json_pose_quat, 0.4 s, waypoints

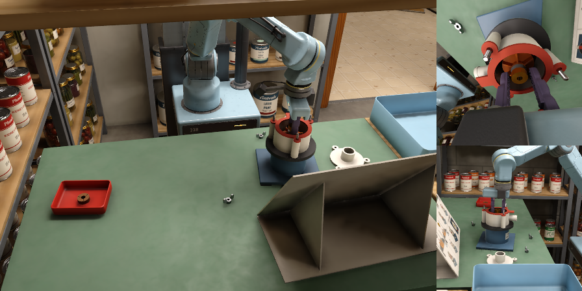R 582 174 146, 0 -1 -100, 99 -17 1, 31. Base. Camera 1390 -173 721, -78 14 -61, 17 98 1
{"arm": {"position": [0.582, 0.174, 0.146], "rotation": [0.005, 0.765, 0.643, -0.002], "gripper": 0.031}, "base": [0.000, 0.000, 0.000]}

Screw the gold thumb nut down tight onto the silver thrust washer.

{"arm": {"position": [0.585, 0.163, 0.147], "rotation": [0.005, 0.443, 0.896, 0.000]}}
